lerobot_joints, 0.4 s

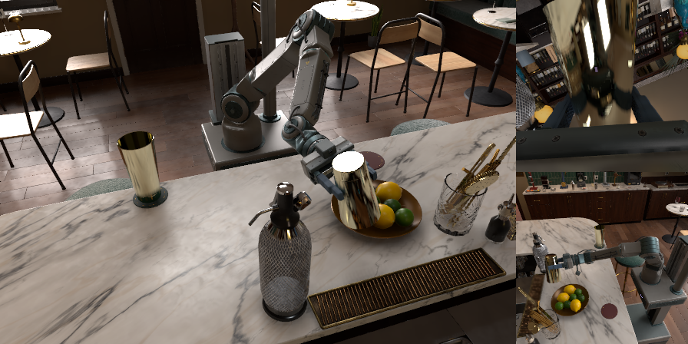R joints -52 41 -66 108 -17 -49 66, 753 69 197, 99 15 2, -15 95 29, 70. Torso joints 568. Camera 1311 -279 706, -77 20 -60, 28 96 -4
{"j1.pos": -52.1, "j2.pos": 40.8, "j3.pos": -66.4, "j4.pos": 107.6, "j5.pos": -17.0, "j6.pos": -48.8, "j7.pos": 66.3, "grip.pos": 64, "t1.pos": 568.4}

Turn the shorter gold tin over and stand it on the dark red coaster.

{"j1.pos": -67.7, "j2.pos": 32.4, "j3.pos": -63.4, "j4.pos": 118.2, "j5.pos": 12.1, "j6.pos": -43.3, "j7.pos": 75.4, "grip.pos": 55, "t1.pos": 568.9}
